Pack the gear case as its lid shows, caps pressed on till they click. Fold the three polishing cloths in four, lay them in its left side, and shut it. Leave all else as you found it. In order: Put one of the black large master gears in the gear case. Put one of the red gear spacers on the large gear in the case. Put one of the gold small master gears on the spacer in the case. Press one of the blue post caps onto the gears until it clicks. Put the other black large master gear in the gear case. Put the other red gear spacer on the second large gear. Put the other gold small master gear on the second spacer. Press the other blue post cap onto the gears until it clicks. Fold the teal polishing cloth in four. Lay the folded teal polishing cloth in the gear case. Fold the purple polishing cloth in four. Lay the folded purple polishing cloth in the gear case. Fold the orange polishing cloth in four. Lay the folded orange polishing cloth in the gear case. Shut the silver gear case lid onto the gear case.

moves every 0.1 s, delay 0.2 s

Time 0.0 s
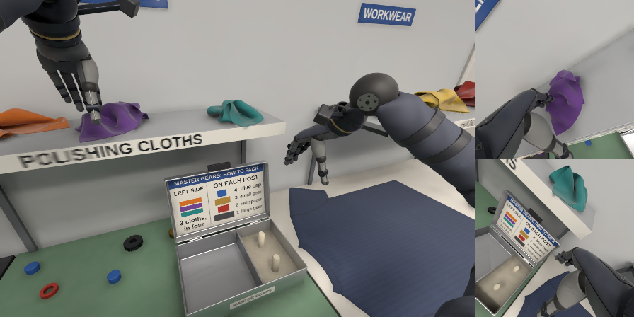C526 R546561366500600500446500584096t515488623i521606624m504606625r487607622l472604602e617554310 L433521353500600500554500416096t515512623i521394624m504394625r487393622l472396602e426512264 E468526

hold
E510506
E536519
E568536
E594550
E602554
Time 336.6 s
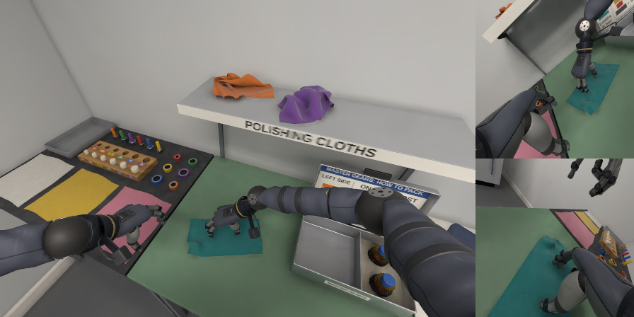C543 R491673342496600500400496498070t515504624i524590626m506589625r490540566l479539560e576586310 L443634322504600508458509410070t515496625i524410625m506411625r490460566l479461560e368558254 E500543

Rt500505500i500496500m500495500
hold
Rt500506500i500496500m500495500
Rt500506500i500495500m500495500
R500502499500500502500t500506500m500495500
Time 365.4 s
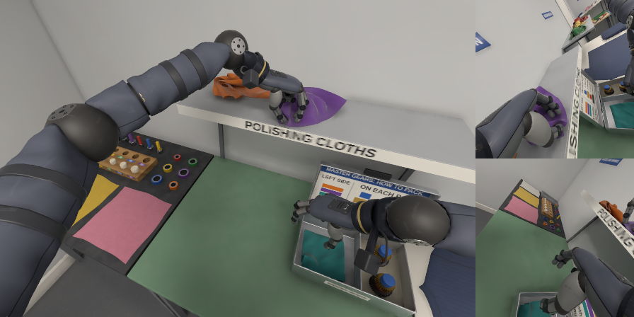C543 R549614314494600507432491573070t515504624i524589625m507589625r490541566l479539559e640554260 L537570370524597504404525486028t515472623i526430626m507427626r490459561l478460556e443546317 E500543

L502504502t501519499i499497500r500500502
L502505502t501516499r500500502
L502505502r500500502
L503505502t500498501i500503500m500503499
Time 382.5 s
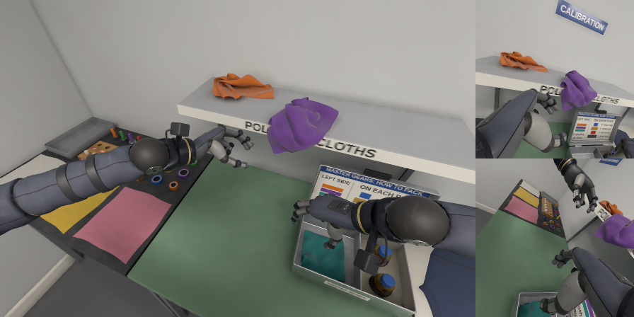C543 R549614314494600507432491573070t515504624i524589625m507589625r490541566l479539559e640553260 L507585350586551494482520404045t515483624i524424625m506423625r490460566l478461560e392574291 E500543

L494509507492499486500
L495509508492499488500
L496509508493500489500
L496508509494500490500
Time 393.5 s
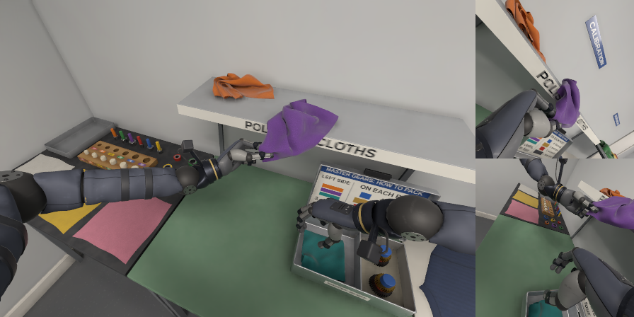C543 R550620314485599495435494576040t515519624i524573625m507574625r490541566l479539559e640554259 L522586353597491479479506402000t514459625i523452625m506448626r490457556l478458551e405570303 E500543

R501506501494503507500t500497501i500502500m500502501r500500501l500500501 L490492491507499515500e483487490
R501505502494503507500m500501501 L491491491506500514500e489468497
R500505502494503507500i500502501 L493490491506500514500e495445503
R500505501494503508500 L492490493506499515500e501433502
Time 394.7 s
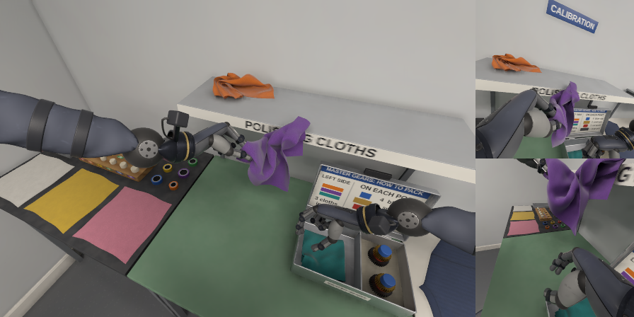C543 R549626315453584474447497585035t515522624i524572625m506572625r490540566l479539560e640557259 L510577342582556489476518405000t514459625i523452625m507448627r490457556l478458551e404513293 E500543

R498502501494503507500 L493493491506502515500e514472481
R497501502495502508500 L493494490506505513500e504483484
R497501503496502508500 L492494489505509512500e498489485
R497500504496502508500 L491494487505511512500e495491486
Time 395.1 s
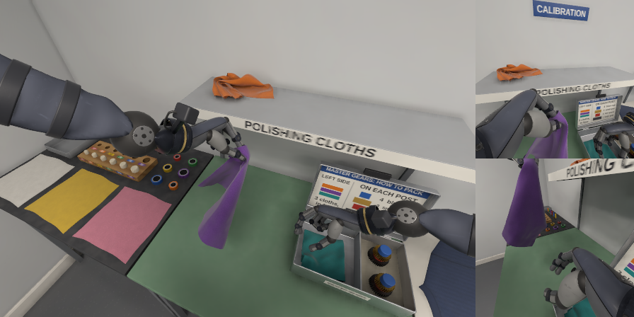C543 R548627316442575468451500587035t515522624i524572625m506572625r490540566l479539560e640559260 L505574339565576496470520407000t514459625i523452625m507447627r490457556l478458551e413496285 E500543

R497499504496502509500 L491494485505511511500e494492486
R497499504496502508500 L492494484504511511500
R496500504496502508500 L492495484504511511500
R496499505496503508500e498512500 L491495484505511511500
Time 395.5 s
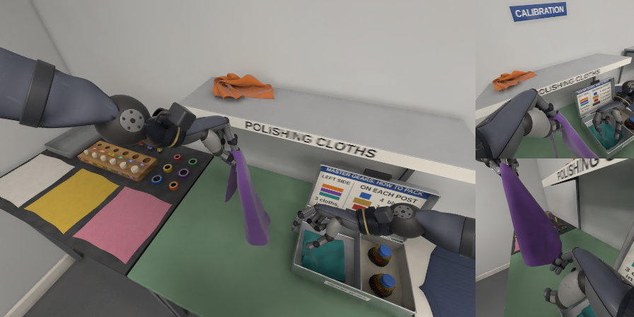C543 R547627317432564465454499589035t515522624i524572625m506572625r490540566l479539560e639562260 L502573333550587494454521414000t514459625i523452625m507447627r490457556l478458551e412491278 E500543

R496499505496503508500e498515498 L491495485505511511500e492498488
R495499505496502509500e497515499 L493495486504512511500e490502492
R495499505496502509500e497515500 L494496489504511511500e492503496
R496499505496502508500e497515499 L495497491504511511500e492504499
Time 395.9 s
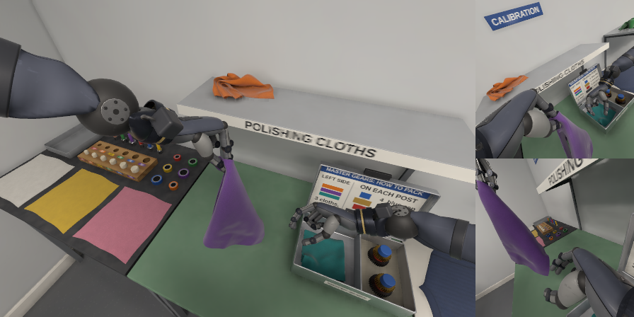C543 R545626319424553464457500590035t515522624i524572625m506572625r490540566l479539560e638567260 L497570326533594494437517424000t514459625i523452625m507447627r490457556l478458551e410488272 E500543

R497499505496502507500e497514499 L496498494504512510500e492508504
R496499504497502507500 L498499496504512509500e490513509
R496499505498502506500 L499500499503513507500e485523517
R496498505498501505500 L498500501502515503500
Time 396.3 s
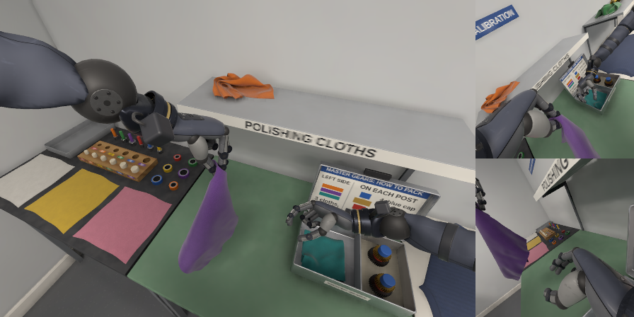C543 R543625321417541463460500592035t515522624i524572625m506572625r490540566l479539560e637574260 L494569322516599496423510438000t514459625i523452625m507447627r490457556l478458551e406490271 E500543

R496498505498500504500e497509500 L497500502501516501500
R496498504499500503500e497510499 L498500502501516501500
R497498503499501503500e497508500 L499500502501517501500
R498498504499501503500e497507500 L500501502501517501500
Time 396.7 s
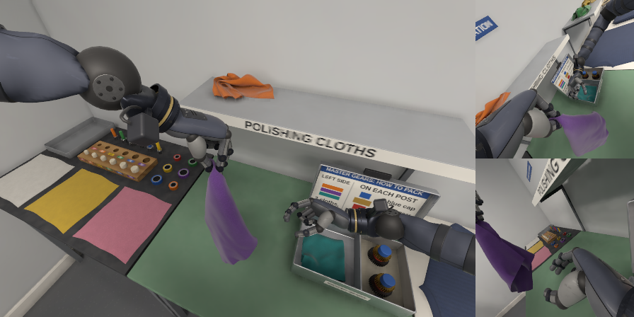C543 R541624323413533463461500592035t515522624i524572625m506572625r490540566l479539560e636577261 L493569322509600497410506456000t514459625i523452625m507448627r490457556l478458551e399501278 E500543

R498498504498501503500e497508500 L501501503501516501500
R497498504498501503500 L501501504501516502500
R497498504499500504500 L500501505501516502500
R497497504499500504500 L501501505501515501500
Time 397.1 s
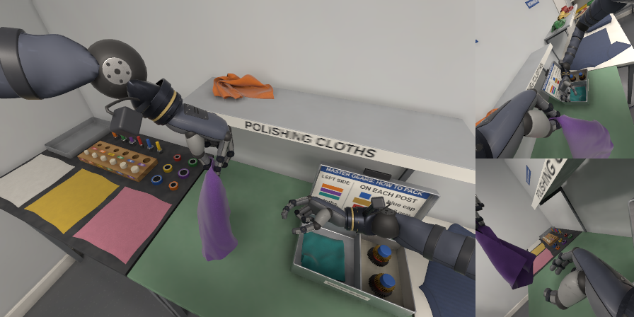C543 R540623325412529464462500593035t515522624i524572625m506572625r490540566l479539560e634581261 L493570323506600497403505477000t514459625i523452625m507448627r490457556l478458551e397510285 E500543

R498497504499501503500e496509499 L502502506501514501500
R498498504499501502500e496509498 L502502507501514501500
R498498503499501502500e497507499 L502502506501512501500
R498497503499500503500e497507500 L502502507501511501500
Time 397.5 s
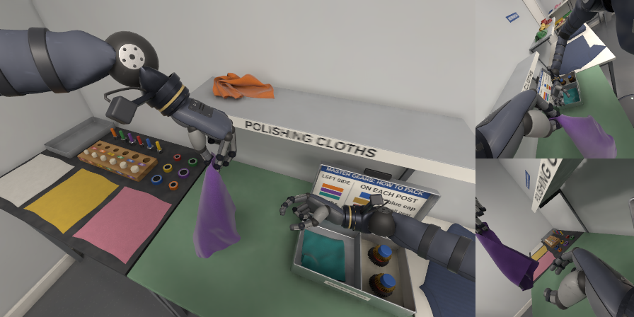C543 R538621327410523464463500593035t515522624i524572625m506572625r490540566l479539560e633584261 L493570326503600498400503503000t514459625i523452625m507448626r490457556l478458551e400516291 E500543

R498498502e497507499 L502502507501510501500
R499499502500501502500 L502501506501509501500
R499499502 L502502505501508501500
R499499501499500501500e498505499 L502501505501506501500
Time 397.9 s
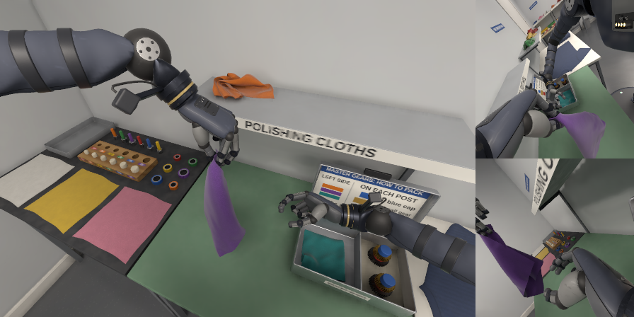C543 R537620328409520464463500593035t515522624i524572625m506572625r490540566l479539560e631587261 L494571329501600499402502521000t514459625i523452625m506448626r490457556l478458551e403519296 E500543

R499498501499500501500e497506498 L502501505501505500500
R499499501e498505498 L501501504500504500500
hold
R500500500
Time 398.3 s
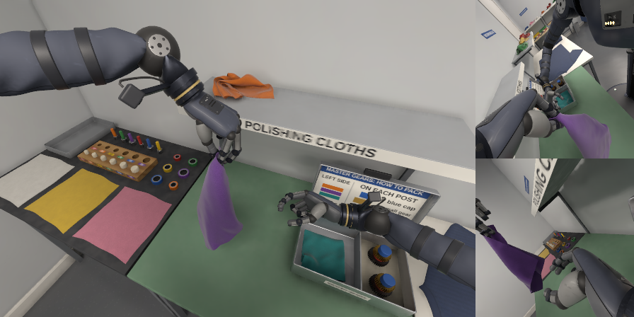C543 R537620329408518464464500593035t515522624i524572625m506572625r490540566l479539560e630589260 L495571331500600500404500530000t514459625i523452625m506448626r490457556l478458551e406520299 E500543

hold
hold
hold
hold
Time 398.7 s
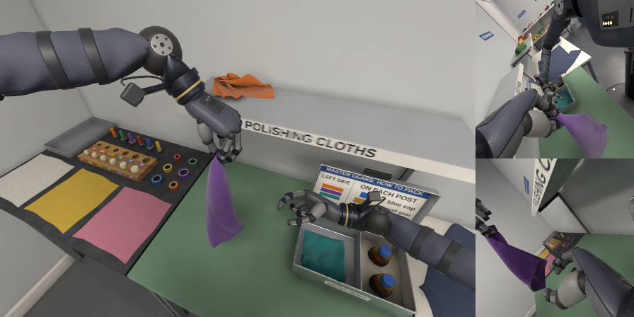C543 R537620329408518465464500593035t515522624i524572625m506572625r490540566l479539560e630590260 L495572332500600500405500532000t514459625i523452625m506448626r490457556l478458551e407521300 E500543

hold
hold
hold
hold
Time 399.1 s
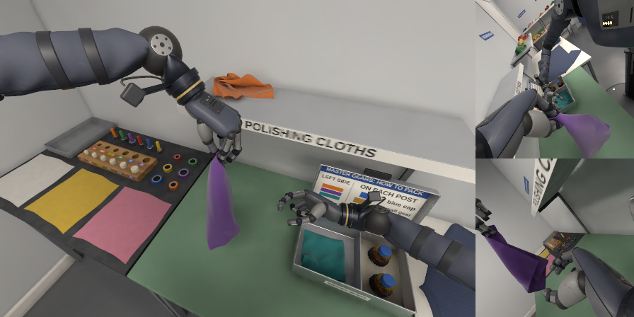C543 R537620329408518465464500593035t515522624i524572625m506572625r490540566l479539560e630590260 L495572332500600500405500532000t514459625i523452625m506448626r490457556l478458551e407521300 E500543

hold
hold
hold
hold
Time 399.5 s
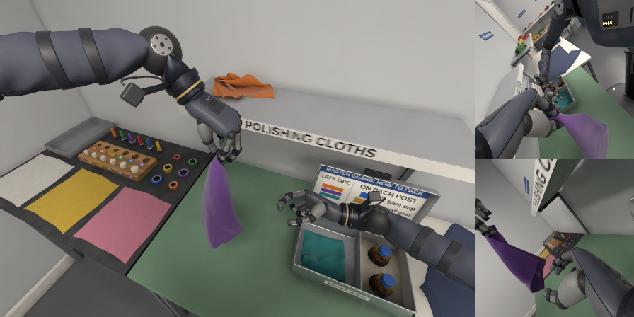C543 R537620329408518465464500593035t515522624i524572625m506572625r490540566l479539560e630590260 L495572332500600500405500532000t514459625i523452625m506448626r490457556l478458551e407521300 E500543

hold
hold
hold
hold
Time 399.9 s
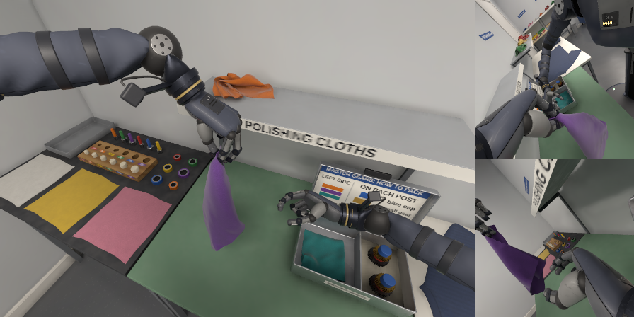C543 R537620329408518465464500593035t515522624i524572625m506572625r490540566l479539560e630590260 L495572332500600500405500532000t514459625i523452625m506448626r490457556l478458551e407521300 E500543

hold
hold
hold
hold
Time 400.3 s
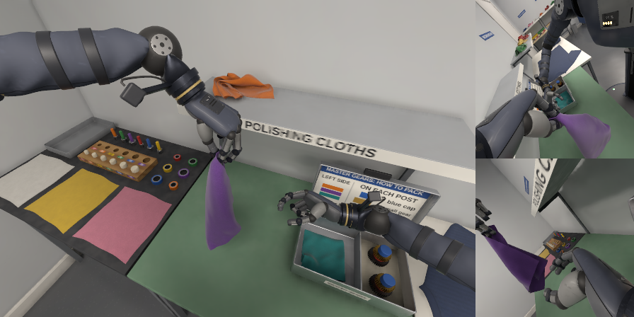C543 R537620329408518465464500593035t515522624i524572625m506572625r490540566l479539560e630590260 L495572332500600500405500532000t514459625i523452625m506448626r490457556l478458551e407521300 E500543

hold
hold
hold
hold
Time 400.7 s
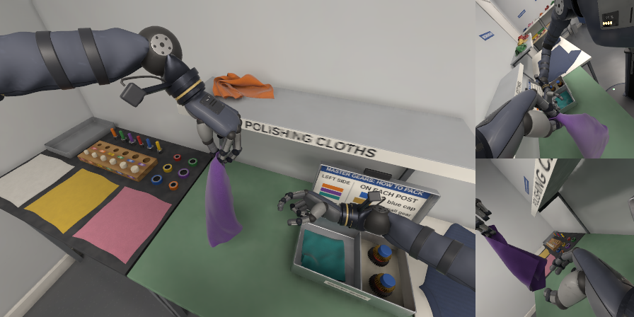C543 R537620329408518465464500593035t515522624i524572625m506572625r490540566l479539560e630590260 L495572332500600500405500532000t514459625i523452625m506448626r490457556l478458551e407521300 E500543

hold
hold
hold
hold
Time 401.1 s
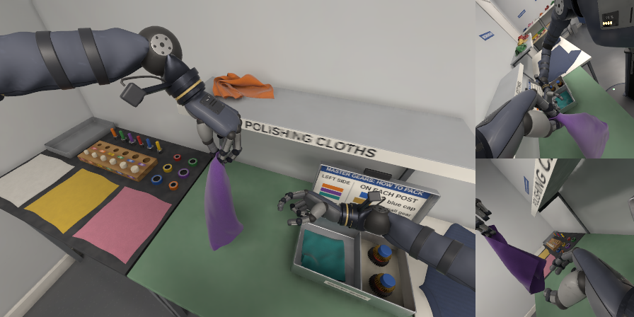C543 R537620329408518465464500593035t515522624i524572625m506572625r490540566l479539560e630590260 L495572332500600500405500532000t514459625i523452625m506448626r490457556l478458551e407521300 E500543

hold
hold
hold
hold
